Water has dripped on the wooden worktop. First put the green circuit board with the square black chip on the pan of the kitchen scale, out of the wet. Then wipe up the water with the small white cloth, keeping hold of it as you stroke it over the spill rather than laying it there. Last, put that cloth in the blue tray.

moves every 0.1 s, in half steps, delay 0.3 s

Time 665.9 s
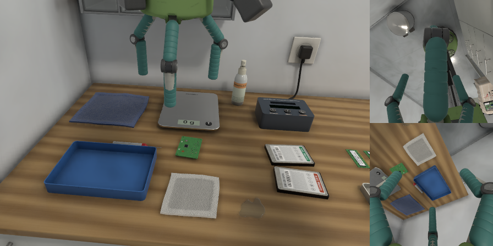C533 R500536332500600500492500400102e569467338 L470527246500600500508500600102e493482181

hold
R504512504
R512530511500500500496
R521556523
R528580533500500500496
R534600542
R540612544500500500497e521542519
R542616546
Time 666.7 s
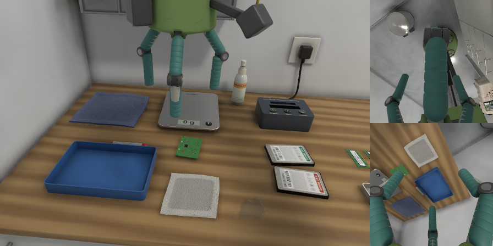C533 R502542334500600500491500400096e570469340 L470527246500600500508500600102e493482181

R540614550500500500497
R534608554
R527598561
R517582563506492496500
R509564560510478492496
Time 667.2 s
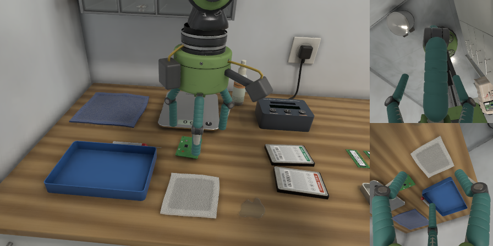C533 R511568345500600499491499400088e574481345 L470527246500600500508500600102e493482181

R501546556519460487500
R497534554523446481500
R493528556529436479500
R491526558529432477497
R487522563531432477500e510638498
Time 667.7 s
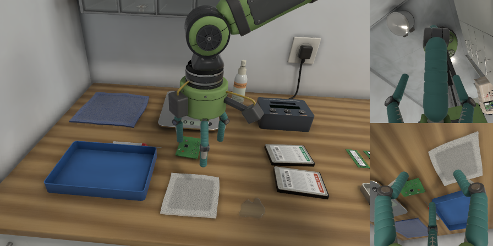C533 R513582358506600508511507401084e572493348 L470527246500600500508500600102e493482181

R485520565529434477500
R481514565529436477500
R479510559527438479500
R482506545523452483500
hold
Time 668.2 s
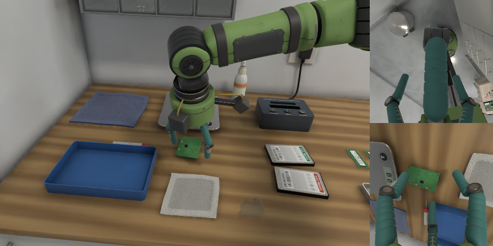C533 R511586370511595531555520419081e572514348 L470527247500600500508500600102e493482181

R494500510506488498500
hold
hold
R500502500500500500495
R500516500
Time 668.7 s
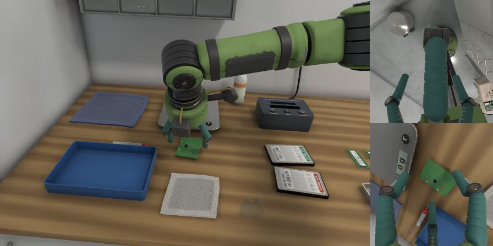C533 R508587377510589544576523439081e571521347 L470527246500600500508500600102e493482181

R500532500
R498542502
R498538502
R498526500
R500512500
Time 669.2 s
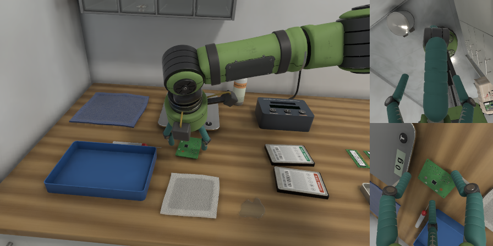C533 R508591377509589545576523439076e570524346 L470527246500600500508500600102e493482181

hold
R502500500500500500484
hold
R500500500
hold
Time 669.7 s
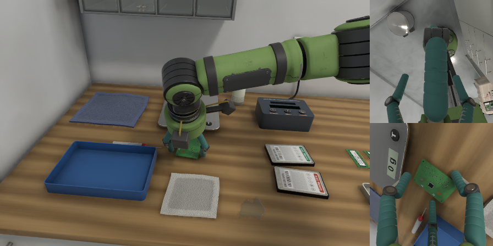C533 R508595377509589545576523439076e570526346 L470527246500600500508500600102e493482181

R498498500
R500488500
R500474502500500500490
R502448508
R501430514
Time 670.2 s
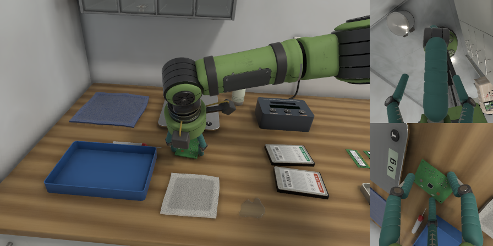C533 R508594377509589544576523439063e570526346 L470527246500600500508500600102e493482181

R501440514
hold
hold
hold
R500500500
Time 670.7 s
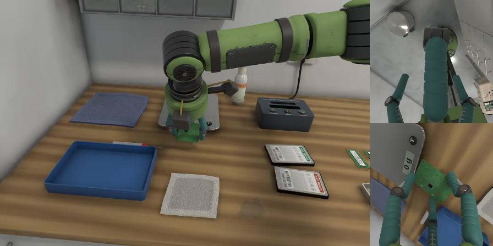C533 R508584379509589544576523439063e571519347 L470527246500600500508500600102e493482181

R500500504500498500500
R503498530500490500500
R505498562500480500500
R507498596500468500500
R510498621500460500500
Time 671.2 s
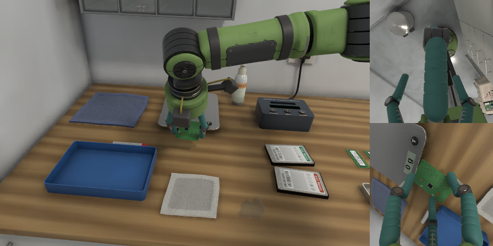C533 R508583380509589545577523440063e571518347 L470527246500600500508500600102e493482181

R510496633500456502500
R510494637502456502500
R510494637502456502500
R510498631502458500500
R509518601502466500500e443570483
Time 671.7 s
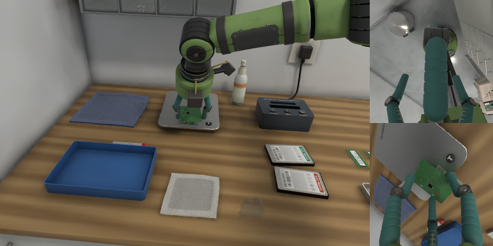C533 R510583404496590544590522463063e572513348 L470527246500600500508500600102e493482181

R505538562502476500500e443560481
R501548528e459540484
R498540508
R498526500
hold
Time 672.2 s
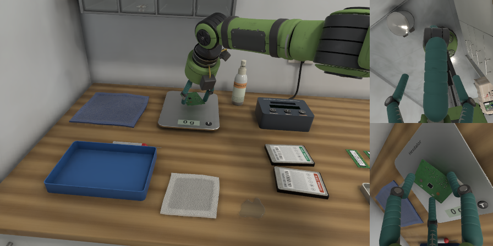C533 R511587424485589543596523484063e562526345 L470527247500600500508500600102e493482181

hold
hold
R500500500500500500514
hold
hold
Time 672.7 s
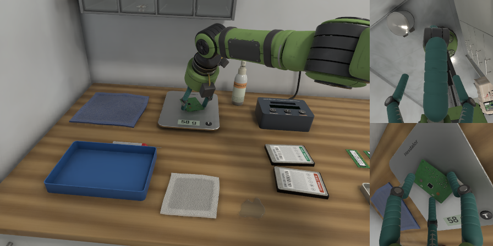C533 R511590424486589543596523485063e561528344 L470527246500600500508500600102e493482181

hold
hold
R500500500
hold
hold
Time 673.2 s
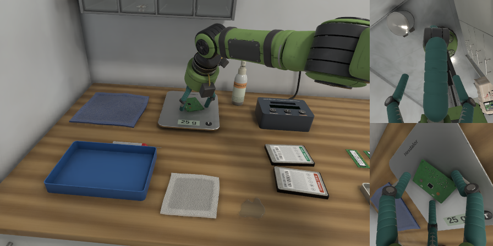C533 R511590424486589543596523485077e561528344 L470527246500600500508500600102e493482181

R502480496
R503460488
R504440462496500498500e561442521
R499442428490500498497e563402527
R495458394484498495500
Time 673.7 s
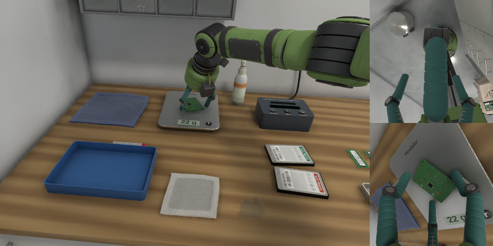C533 R511588424486589544596523485077e563526345 L469527247500600500508500600102e493482181

R492484371478500493500e526356511 Le500500500
R493500359476500491500e504374500
R495508358474502493500e502410494
R498508362474500493500e502436494
R498510362474500493500e502458494
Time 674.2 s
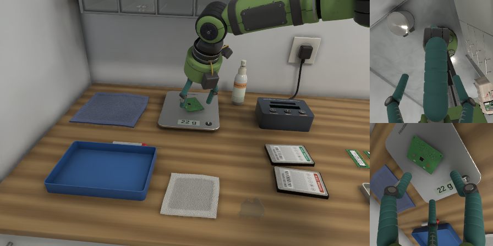C533 R511580403489593535597518483074e572501349 L470527246500600500508500600102e493482181

R496512364476500493500
R494518364476500493497
R492524365476500493500
R492526367476500493500
R494528372478500493500
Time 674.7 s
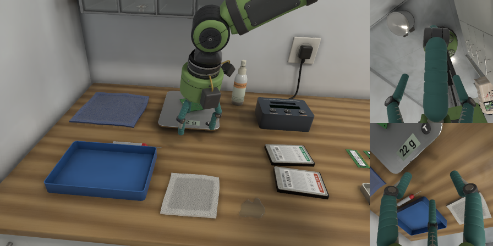C533 R510582374494598519598510480073e572492347 L470527246500600500508500600102e493482182

R496526378480500495500
R495522398482500495500
R496516420486500497500
R496510454490500498500
hold
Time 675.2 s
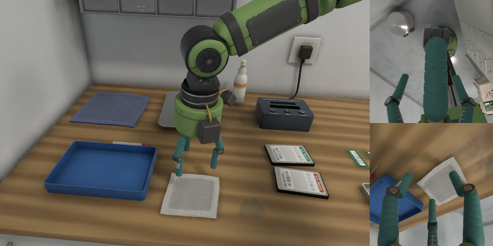C533 R509587349499600505598503480071e572496348 L470527246500600500508500600102e493482181

hold
R500500500
hold
R500504500
R500520500
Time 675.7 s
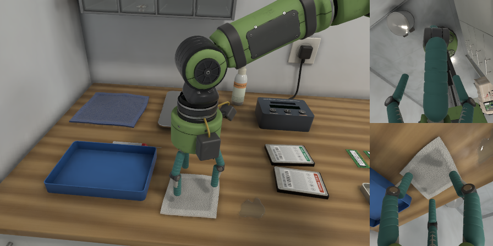C533 R509589341500600500598500480071e572503349 L470527246500600500508500600102e493482181

R500538500
R502548500
R500544500500500500489
R500528500
R500512500502500500477
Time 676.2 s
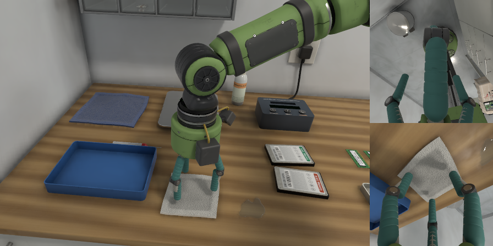C533 R509594341500600500598500480071e573508349 L470527246500600500508500600102e493482181

R500500500
hold
R500502500
hold
R500502500500500500490
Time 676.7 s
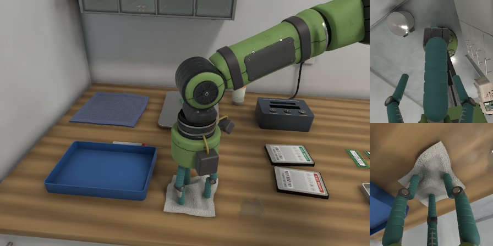C533 R509596341500600501598500480048e573512348 L470527246500600500508500600102e493482181

R500502500500500500490
R502502500500500500497
hold
R502502502498500500497
hold
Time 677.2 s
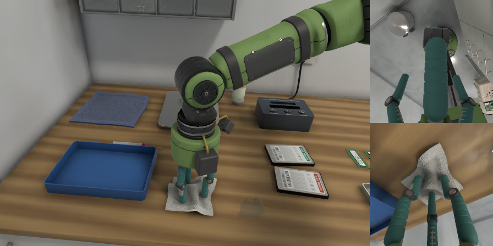C533 R509596341500600500598500480037e573512348 L470527246500600500508500600102e493482181

hold
hold
hold
R500502500500500500490
hold
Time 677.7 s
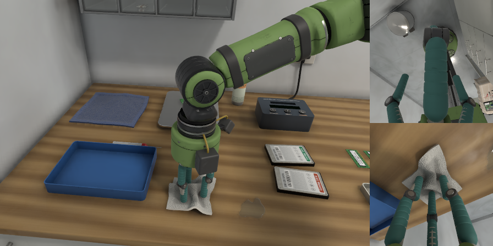C533 R509596341500600500598500480034e573511348 L470527246500600500508500600102e493482181

R500504500
hold
hold
hold
hold
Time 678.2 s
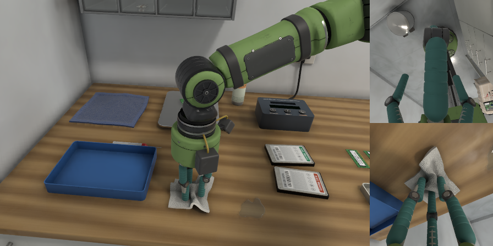C533 R509596341500600500598500480024e573511348 L470527246500600500508500600102e493482181

hold
hold
hold
hold
hold
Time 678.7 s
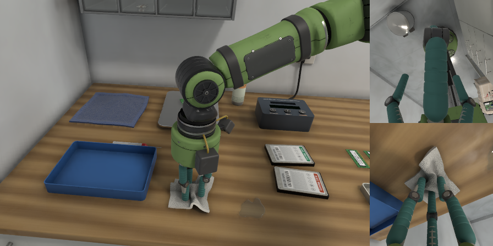C533 R509596341500600500598500480024e573511348 L470527246500600500508500600102e493482181

hold
hold
hold
hold
hold
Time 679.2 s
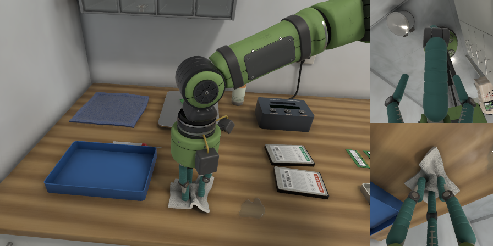C533 R509596341500600500598500480024e573511348 L470527246500600500508500600102e493482181

hold
hold
hold
hold
hold
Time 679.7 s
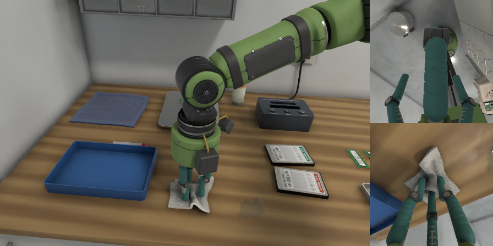C533 R509596341500600500598500480024e573511348 L470527246500600500508500600102e493482181

hold
hold
hold
hold
hold
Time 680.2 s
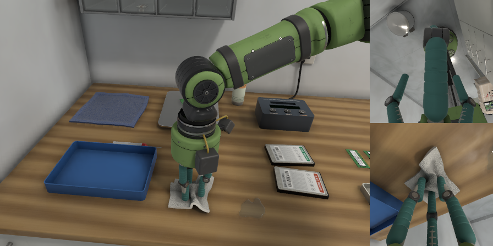C533 R509596341500600500598500480024e573511348 L470527246500600500508500600102e493482181

hold
hold
hold
hold
hold
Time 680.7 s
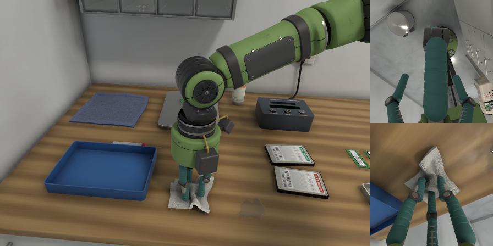C533 R509596341500600500598500480024e573511348 L470527246500600500508500600102e493482181

hold
hold
hold
hold
hold
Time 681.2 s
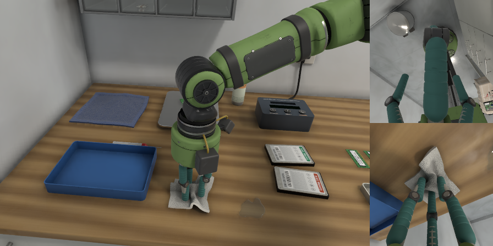C533 R509596341500600500598500480024e573511348 L470527246500600500508500600102e493482181

hold
hold
hold
hold
hold
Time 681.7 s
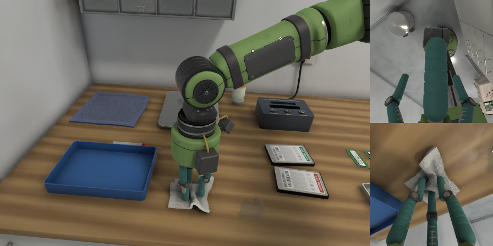C533 R509596341500600500598500480024e573511348 L470527246500600500508500600102e493482181

hold
hold
hold
hold
hold
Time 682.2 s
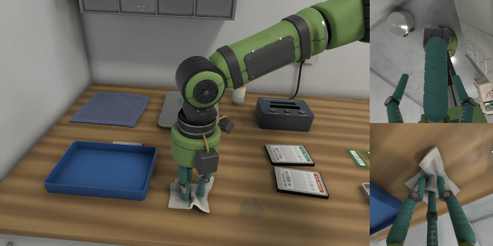C533 R509596341500600500598500480024e573511348 L470527246500600500508500600102e493482181

hold
hold
hold
R500502500500500500490
hold
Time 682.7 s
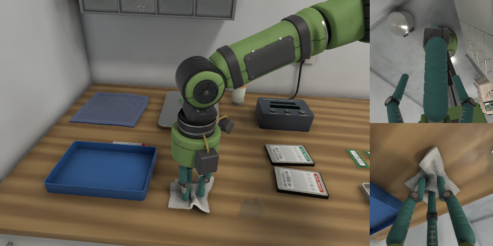C533 R509596341500600500598500480024e573511348 L470527246500600500508500600102e493482181

hold
R500502500500500498497
hold
R500502500
R500494500500500500494
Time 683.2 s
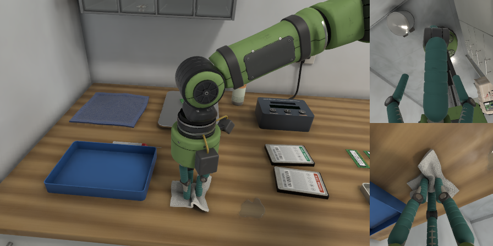C533 R509596341500600500598500480013e573511348 L470527246500600500508500600102e493482181

R502482500500500500494
R508462498
R520444495
R526444493e486372491
R520462493e490410492
